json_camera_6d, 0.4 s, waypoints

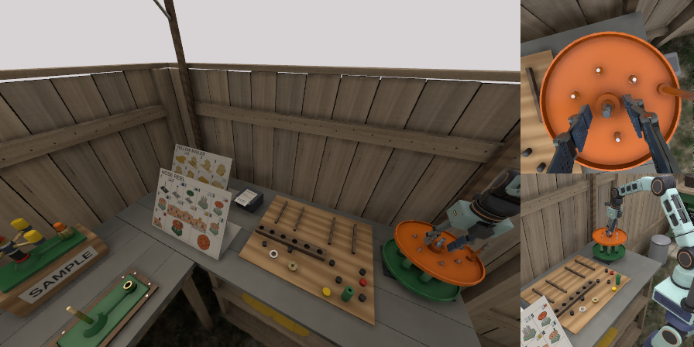R 618 236 593, 6 72 69, 91 25 -34, 54. Base. Camera 727, 0 -82 -57
{"arm": {"position": [0.618, 0.236, 0.593], "rotation": [0.414, -0.644, 0.643, 0.909, 0.247, -0.337], "gripper": 0.054}, "base": [0.000, 0.000, 0.000]}

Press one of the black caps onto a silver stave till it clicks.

{"arm": {"position": [0.562, 0.245, 0.535], "rotation": [0.416, -0.614, 0.670, 0.908, 0.247, -0.337], "gripper": 0.035}, "base": [0.000, 0.000, 0.000]}
